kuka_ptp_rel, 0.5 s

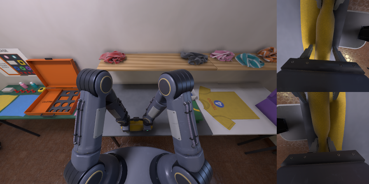R joints -34 54 -15 125 -31 4 -37, 342 -47 28, 8 11 -99, 100 3 8, 30. L joints -30 52 -16 128 -73 3 4, 340 79 27, 9 -10 -99, -100 -3 -9, 70. Torso joints 522. Base. Head 0 48. Camera 52 0 774, 67 0 -74, 0 -100 0

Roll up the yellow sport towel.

R: GRIP(29.2)
L: PTP_REL {A1 0.55, A2 -0.16, A3 0.60, A4 -0.01, A5 0.17, A6 0.45, A7 -0.34}
L: GRIP(53.8)
